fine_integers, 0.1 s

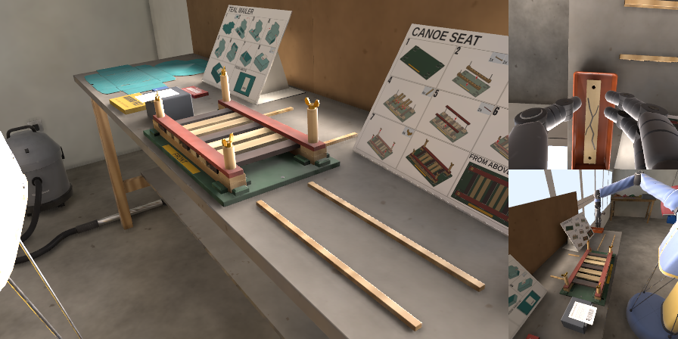R 855 -405 909, -9 -1 -100, -16 99 0, 40, tips 0 -32 177, 15 30 178, -15 31 178. Base. Camera 335 -698 1244, 28 86 -43, 93 -35 -8
85527,-40453,90893,2477,-30451,106,3996,0,-3215,17660,1517,2997,17841,-1517,3067,17818,0,0,0

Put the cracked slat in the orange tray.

85048,-40018,94211,2499,-30688,22,7470,0,-5221,17661,1517,5106,17843,-1517,5069,17819,3,1,-2
